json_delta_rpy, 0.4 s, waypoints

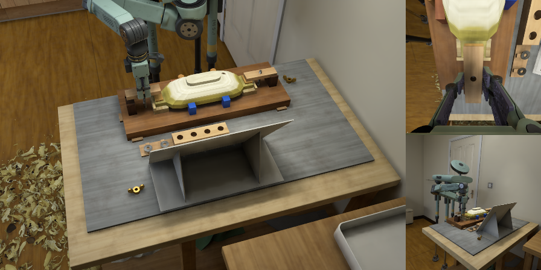R 499 -245 143, 0 0 -100, 100 0 0, 35. Base. Camera 1520 -328 1120, -60 18 -78, 28 96 1

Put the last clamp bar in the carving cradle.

{"arm": {"position": {"x": 0.0, "y": 0.2, "z": -10.1}, "rotation": {"roll": 0.0, "pitch": 0.0, "yaw": -0.5}, "grip": 0.22}}
